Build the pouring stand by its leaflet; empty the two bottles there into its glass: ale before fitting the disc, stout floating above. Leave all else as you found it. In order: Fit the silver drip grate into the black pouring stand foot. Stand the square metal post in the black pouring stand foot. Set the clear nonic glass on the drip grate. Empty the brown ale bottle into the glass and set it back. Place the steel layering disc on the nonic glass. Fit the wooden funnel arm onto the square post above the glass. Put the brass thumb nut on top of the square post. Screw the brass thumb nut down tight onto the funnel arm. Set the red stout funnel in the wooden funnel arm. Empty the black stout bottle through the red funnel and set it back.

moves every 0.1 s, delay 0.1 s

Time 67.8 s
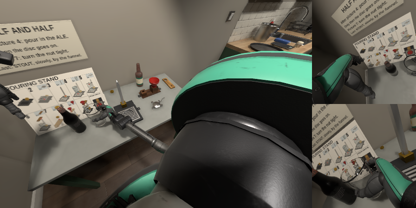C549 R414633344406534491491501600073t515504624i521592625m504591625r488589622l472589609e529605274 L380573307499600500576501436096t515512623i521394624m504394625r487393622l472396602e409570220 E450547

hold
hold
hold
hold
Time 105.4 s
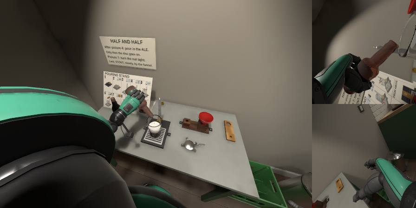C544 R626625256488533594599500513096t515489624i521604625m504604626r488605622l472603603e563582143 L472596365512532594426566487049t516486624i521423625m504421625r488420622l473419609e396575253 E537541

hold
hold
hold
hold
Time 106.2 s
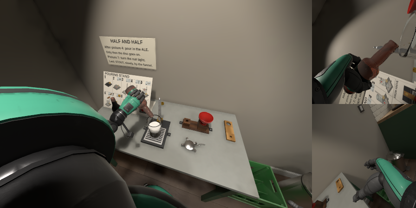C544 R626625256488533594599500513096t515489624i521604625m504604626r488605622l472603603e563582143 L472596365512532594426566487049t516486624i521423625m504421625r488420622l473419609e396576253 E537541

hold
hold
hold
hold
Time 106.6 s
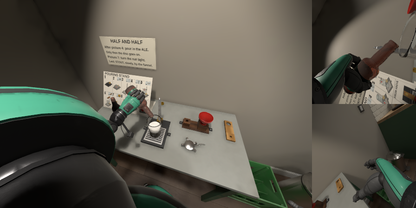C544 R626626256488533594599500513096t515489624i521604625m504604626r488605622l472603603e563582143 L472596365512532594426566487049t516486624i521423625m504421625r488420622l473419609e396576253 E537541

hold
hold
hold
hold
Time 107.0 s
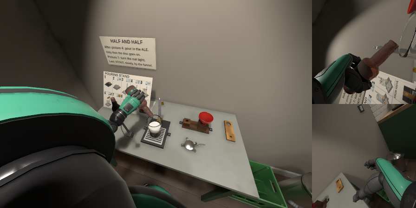C544 R626625256488533594599500513096t515489624i521604625m504604626r488605622l472603603e563582143 L472596365512532594426566487049t516486624i521423625m504421625r488420622l473419609e396576253 E537541

hold
hold
hold
hold
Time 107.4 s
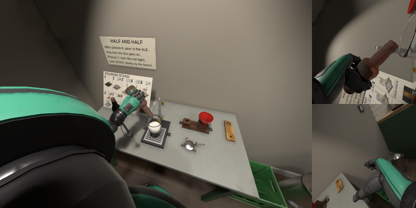C544 R626626256488533594599500513096t515489624i521604625m504604626r488605622l472603603e563582143 L472596365512532594426566487049t516486624i521423625m504421625r488420622l473419609e396576253 E537541

hold
hold
hold
hold
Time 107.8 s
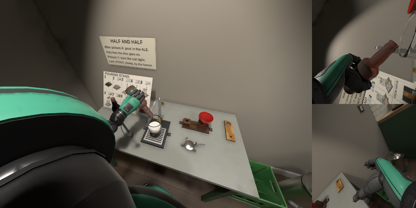C544 R626625256488533594599500513096t515489624i521604625m504604626r488605622l472603603e563582143 L472596365512532594426566487049t516486624i521423625m504421625r488420622l473419609e396576253 E537541

hold
hold
L500500500
L499503501498500498500
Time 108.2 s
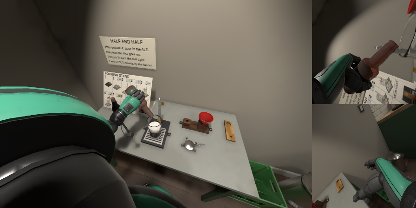C544 R626626256488533594599500513096t515489624i521604625m504604626r488605622l472603603e563582143 L472596365512532594426566487049t516486624i521423625m504421625r488420622l473419609e396576253 E537541

L497507502495500495500
L495511504491500490500
L494515505488500487500
L494516505487500486500
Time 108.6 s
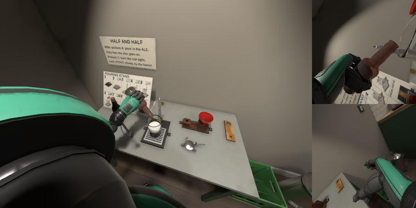C544 R626626256488533594599500513096t515489624i521604625m504604626r488605622l472603603e563582143 L471599365515537592431570483049t516486624i521423625m504421625r488420622l473419609e395575255 E537541

L495515503487500486500
L496513502487500486500
L497513502487500486500
L498511502487500486500
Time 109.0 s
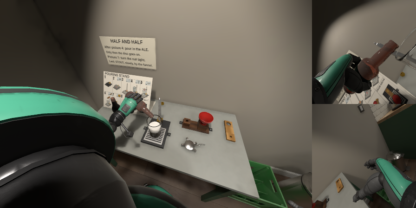C544 R626625256488533594599500513096t515489624i521604625m504604626r488605622l472603603e563582143 L470606367524550583445578469049t516486624i521424625m504421625r488420622l473419609e394573258 E537541

L498510501487500486500l501502500e496494509
L500509500487500486500e496494508
L501507499487500487500
L502502500488500487500
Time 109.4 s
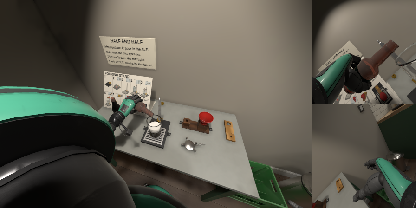C544 R626625256488533594599500513096t515489624i521604625m504604626r488605622l472603603e563582143 L470611367535559573461580454049t515486624i521424625m504421625r488420622l473419609e392571262 E537541

L503496501489500488500
L506485505491500491500
L509475509494500494500e508513493
L513466511497500496500e504506503
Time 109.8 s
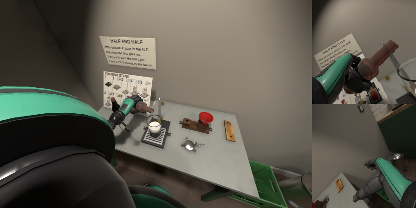C544 R626625256488533594599500513096t515489624i521604625m504604626r488605622l472603603e563582143 L471610367545563563474577442049t515486624i521424625m504421625r488420622l473419609e393571262 E537541

L516462512499500497500
L522461513499500497500
L530464515497498495500
L539468515495497492500
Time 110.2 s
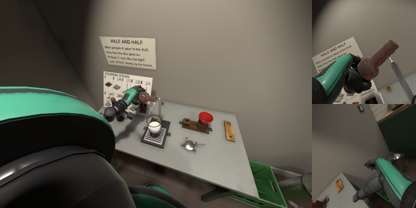C543 R626626256488533594599500513096t515489624i521604625m504604626r488605622l472603603e563582143 L478596372548563561478576439049t515486624i521424625m504421625r488420622l473419609e391567270 E537541

L546473513493496489500
L544479510492496488500
L537487507493497489500
L531493505495497491500e518489537
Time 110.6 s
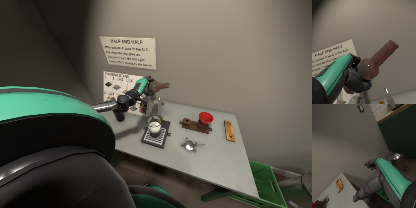C544 R626626256488533594599500513096t515489624i521604625m504604626r488605622l472603603e563582143 L493586377553561558489573433049t515486624i521424625m504421625r488420622l473419609e393557294 E537541

L528494504496497492500e518503526
L531496505495497491500e523533512
L539498505494498490500e531555503
L546500503493498489500e541559503
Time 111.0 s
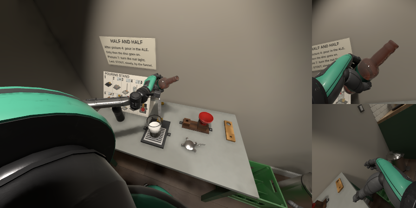C544 R626626256488533594599500513096t515489624i521604625m504604626r488605622l472603603e563582143 L507583380558558556504568426049t515486624i521424625m504421625r488420622l473419609e401559305 E537541

L551502503493497488500
L554507504492496487500
L556511504492496486500
L554515504492496485500
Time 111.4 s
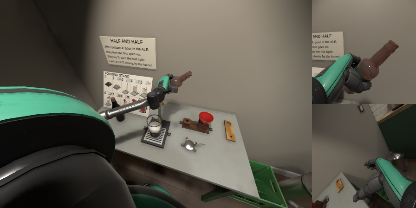C544 R626625256488533594599500513096t515489624i521604625m504604626r488605622l472603603e563582143 L527585382565554553518558420049t515486624i521424625m504421625r488419622l473419609e421581306 E537541

L552520504492496485500
L550524505491496485500
L547528505491495485500
L543532506491495485500t501464491m500513496r501506499l499501500
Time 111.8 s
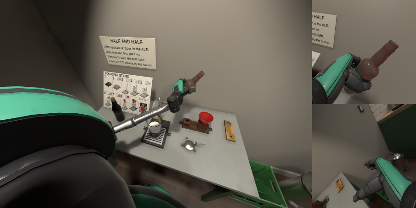C544 R626625256488533594599500513096t515489624i521604625m504604626r488605622l472603603e563582143 L548593384572546551533542416049t515486624i521424625m504421625r488419622l473419609e445594304 E537541

L538537507490495484500
L532541508490495484500e544500491
L524545510490495485500e537496496
L515546511491495486500l500502500e532493498
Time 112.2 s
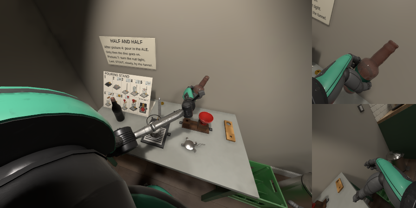C544 R626625256488533594599500513096t515489624i521604625m504604626r488605622l472603603e563582143 L564607387578537551546523414049t515486624i521424625m504420625r488419622l472419609e466597299 E537541

L507548512492496488500
L501545511494497491500
L497542509495498494500
L496535505t502464491l501503500
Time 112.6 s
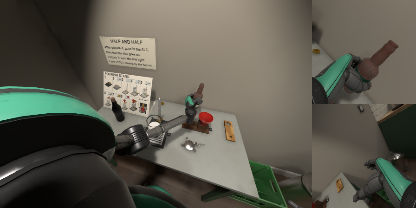C544 R626626256488533594599500513096t515489624i521604625m504604626r488605622l472603603e563582143 L569625392581528552553506415049t515486624i521424625m504420625r488419622l472419609e478593300 E537541

L497523502
L498512500
L499504500
hold
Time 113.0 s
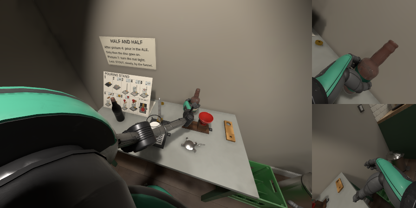C544 R626626256488533594599500513096t515489624i521604625m504604626r488605622l472603603e563582143 L568635394581527552553503416049t516486624i521424625m504421625r488420621l473420609e483590301 E537541

hold
hold
hold
hold
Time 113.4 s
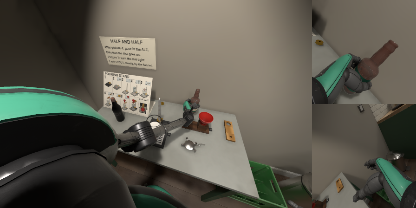C544 R626626256488533594599500513096t515489624i521604625m504604626r488605622l472603603e563582143 L568635394581527552554503416049t516486624i521424625m504421625r488420621l473420609e483590301 E537541

L500500499
L500501500
L500503500
L500504500
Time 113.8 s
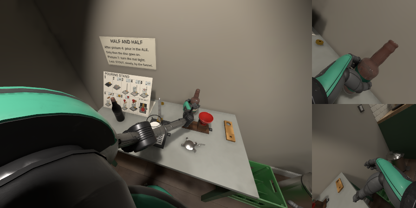C544 R626626256488533594599500513096t515489624i521604625m504604626r488605622l472603603e563582143 L568636394581527552554503416049t516486624i521424625m504421625r488420621l473420609e483590301 E537541

L500505500
L500504500
L500504500
L500506499499500500500
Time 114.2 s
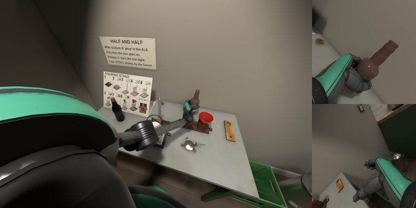C544 R626626256488533594599500513096t515489624i521604625m504604626r488605622l472603603e563582143 L568637394581527552553503416049t516486624i521424625m504421625r488420621l473420609e485589301 E537541

L499499500499500500500t499464491r500506499
hold
hold
hold
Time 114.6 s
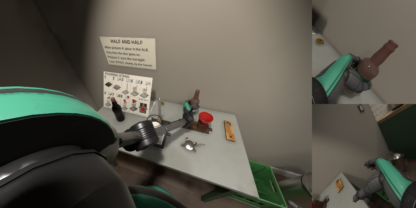C543 R626626256488533594599500513096t515489624i521604625m504604626r488605622l472603603e563582143 L568637394581527552553502416049t516486624i521424625m504421625r488420621l473420609e485589301 E537541

hold
hold
hold
hold
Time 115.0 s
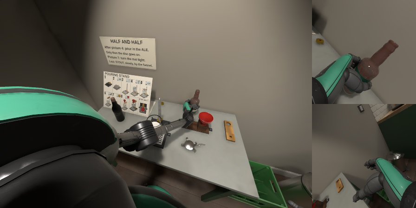C543 R626626256488533594599500513096t515489624i521604625m504604626r488605622l472603603e563582143 L568637394581527552553502416049t516486624i521424625m504421625r487420621l473420609e485589301 E537541

hold
hold
hold
hold
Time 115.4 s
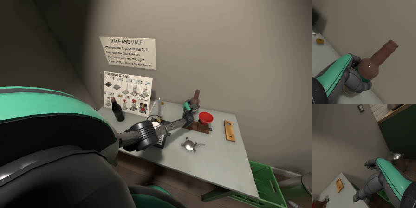C543 R626626256488533594599500513096t515489624i521604625m504604626r488605622l472603603e563582143 L568637394581527552553502416049t516486624i521424625m504421625r488420621l473420609e485589301 E537541

hold
hold
hold
hold
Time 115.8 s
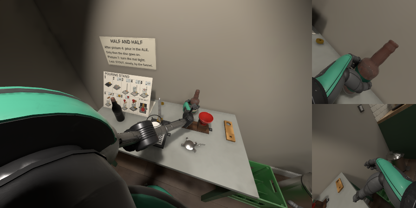C543 R626626256488533594599500513096t515489624i521604625m504604626r488605622l472603603e563582143 L568637394581527552553502416049t516486624i521424625m504421625r488420621l473420609e485589301 E537541

hold
hold
hold
hold
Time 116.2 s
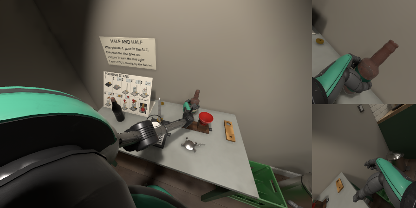C543 R626626256488533594599500513096t515489624i521604625m504604626r488605622l472603603e563582143 L568637394581527552553502416049t516486624i521424625m504421625r488420621l473420609e485589301 E537541

Lt498464491
hold
Lt498474495i500514497m500509498r500504499
L500500499t500492500i500504500m500503500r500501500l500501500
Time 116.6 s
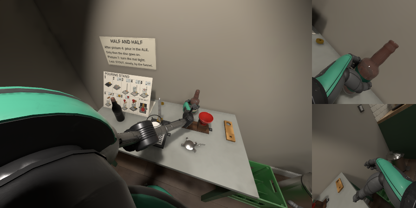C543 R626626256488533594599500513096t515489624i521604625m504604626r488605622l472603603e563582143 L568637394581527552553502416049t515486624i521424625m504421625r487420621l473420609e485589301 E537541

Lt501500500i500499500m500499500r500499500l500499500
Lt501500500i500498500m500499500l500498500
Lt500500499i500498500m500498500r500498500l500498500
Lt500501500i500498500m500498500r500497500l500497500
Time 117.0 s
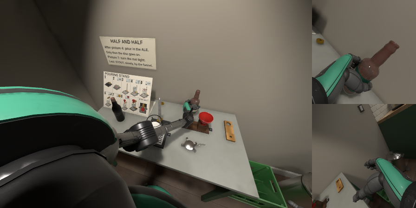C543 R626626256488533594599500513096t515489624i521604625m504604626r488605622l472603603e563582143 L568637394581527552553502416054t516489624i521422625m504419625r487419621l473419609e485589301 E537541

Lt500505500i500493500m500494500r500494500l500493500
Lt499510500i500488500m500489500r500489500l500491500
Lt499513500i500485500m500485500r500487500l500490498
Lt499511500i500488500r500490500l500493497
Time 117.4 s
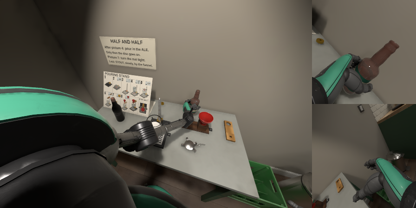C543 R626626256488533594599500513096t515489624i521604625m504604626r488605622l472603603e563582143 L568637393581527552553502416066t516494624i521414626m504412625r487411621l473411609e485589301 E537541

Lt500506500l499493497
hold
Ll500499500
Ll500500501
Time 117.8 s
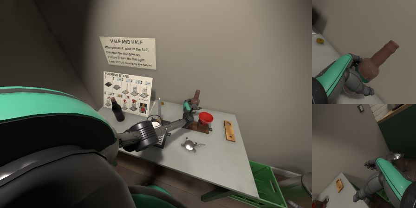C543 R626626256488533594599500513096t515489624i521604625m504604626r488605622l472603603e563582143 L568637394581527552553502416088t515505624i521402625m504402625r487402621l472401605e485589301 E537541

L499499500
hold
hold
L499500499
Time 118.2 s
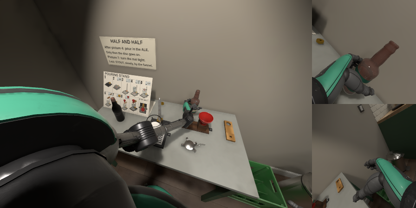C543 R626626256488533594599500513096t515489624i521604625m504604626r488605622l472603603e563582143 L568637394581527552553502416088t515505624i521402625m504402625r487402621l472403606e484589301 E537541

L497499498
L490497494
L482493488
L471487480
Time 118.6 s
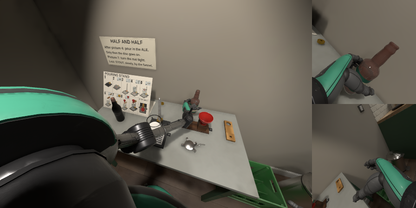C543 R626626256488533594599500513096t515489624i521604625m504604626r488605622l472603603e563582143 L567637393581527552553502416088t515505624i521402625m504402625r487402621l472403606e481592300 E537541

L468478474
L473470471501500499500e453517480
L484464471e464510485
L496459472e478506488
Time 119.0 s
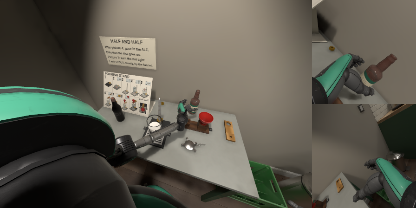C543 R626626256488533594599500513096t515489624i521604625m504604626r488605622l472603603e563582143 L555629383581528552554502416088t515505624i521402626m504402625r487402621l472403606e462601291 E537541

L505454474e490504491
L511451475e499502494
L514451475e505501496
L514453476e509501497
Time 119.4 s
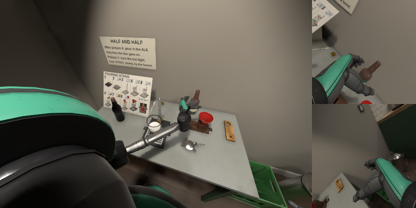C543 R626626256488533594599500513096t515489624i521604625m504604626r488605622l472603603e563582143 L555611372581527552554502416088t515505624i521402625m504402625r487402621l472403606e456603287 E537541

L513457479e511501498
L510469484e510500499
L507480490
L503491496
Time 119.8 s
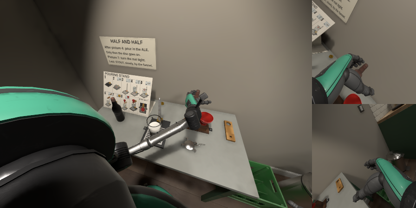C543 R626626256488533594599500513096t515489624i521604625m504604626r488605622l472603603e563582143 L560594363581527552554502416088t515505624i521402626m504402625r487402621l472403606e460603286 E537541

hold
hold
hold
hold
